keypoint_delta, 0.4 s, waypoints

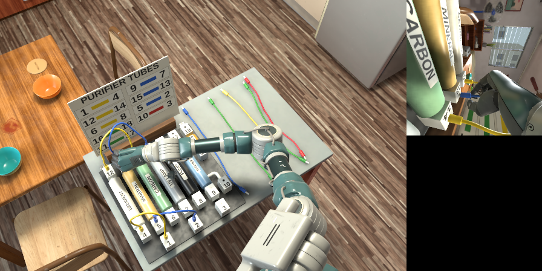R -307 1199 605, -60 58 55, -73 -13 -67, 5, tips 15 32 124, 16 60 126, 6 44 74, -10 40 66, -21 39 60. Base. Camera 2092, 0 87 50, 100 1 0

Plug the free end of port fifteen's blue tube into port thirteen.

R500500500496500497504502503t500506500i500499499m500500501r500500500l500500500
